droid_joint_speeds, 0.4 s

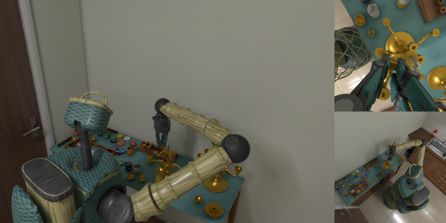R joints 129 35 81 121 -56 -84 24, 518 -10 301, 2 3 -100, 85 -52 0, 13. Torso joints 518. Camera -463 -869 1174, 68 57 -46, 66 -75 4

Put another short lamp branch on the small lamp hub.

[0.01, 0.10, 0.02, 0.10, 0.02, -0.05, -0.11, 1.00, -0.003]
